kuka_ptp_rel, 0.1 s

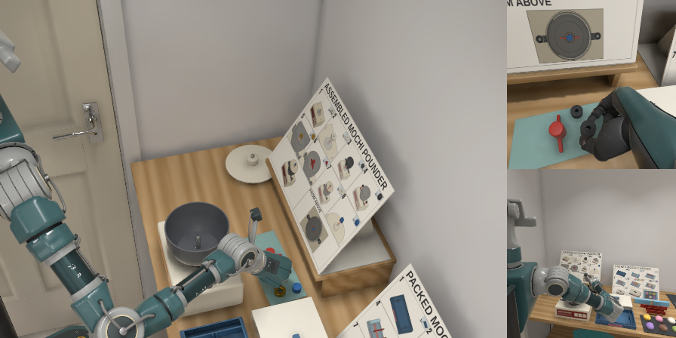R joints 12 52 -16 93 43 -55 70, 570 -350 59, 21 48 -85, 72 -67 -20, 10, tips 15 29 124, 15 64 125, 6 44 64, -10 41 58, -22 41 53. Torso joints 799. Base. Camera -43 -1171 1449, 39 58 -71, 85 -53 3

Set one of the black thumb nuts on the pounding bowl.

PTP_REL {A1 -0.41, A2 3.75, A3 0.83, A4 2.15, A5 4.71, A6 -0.40, A7 -1.82}
GRIP(0.0)
SET_torso({t1 -0.8})
